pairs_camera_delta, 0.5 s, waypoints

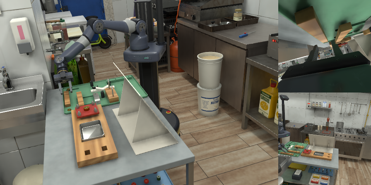R -433 -6 1569, 29 84 -47, 95 -20 22, 46. Base. Camera 1556, -8 -90 -43

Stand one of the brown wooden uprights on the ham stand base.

position x=-2 y=+11 z=-3 rotation rx=+0.0 ry=+0.2 rz=+0.1 | base forward=+0 left=+0 turn_left=+0.0
